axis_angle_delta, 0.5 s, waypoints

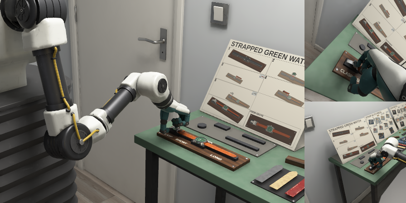R 406 -297 29, 2 0 -100, 100 -9 2, 17, tips 17 24 106, 17 68 105, 7 44 74, -10 40 66, -22 39 60. Base. Camera -595 -1066 631, 71 61 -37, 66 -75 2

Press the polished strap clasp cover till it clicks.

position: -0.4 0.0 -0.4; rotation: 0.04 1.00 0.03 1.3; gripper: 1.8; thumb: 0.0 -0.1 0.0; index: -0.1 0.3 0.5; middle: 0.0 0.0 0.0; ring: 0.0 0.1 0.0; little: 0.0 0.0 -0.1
base: 0.0 0.0 0.0
